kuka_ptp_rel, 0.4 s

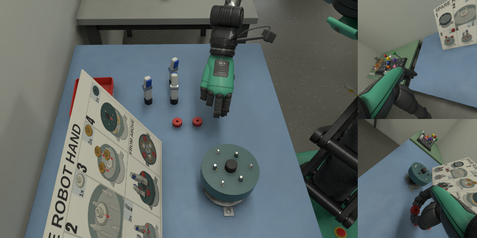R joints 104 99 -98 128 96 -50 -16, 416 -304 85, 1 0 -100, 76 65 0, 19, tips 15 28 124, 23 62 126, 7 62 125, -10 40 60, -21 40 54. L joints 86 49 -51 112 60 -98 50, 542 178 242, 0 0 -100, -100 0 0, 96, tips 15 12 123, 21 -106 124, 4 -106 125, -12 -107 122, -28 -104 102. Torso joints 195. Base. Camera 849 8 686, -42 -46 -78, -75 66 2

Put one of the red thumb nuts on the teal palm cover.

R: PTP_REL {A1 6.58, A2 -25.36, A3 0.09, A4 -22.76, A5 24.54, A6 -16.30, A7 -35.80}
R: GRIP(3.8)
R: SET_thumb({thumb_x -0.6, thumb_y 1.5, thumb_z -0.3})
R: SET_index({index_x 0.3, index_y -1.8, index_z -1.0})
R: SET_ring({ring_x 0.1, ring_y 1.7, ring_z -2.5})
R: SET_little({little_x -0.4, little_y 1.4, little_z -3.3})
L: PTP_REL {A1 -0.05, A2 0.16, A3 0.09, A4 0.24, A5 0.07, A6 -0.02, A7 0.08}
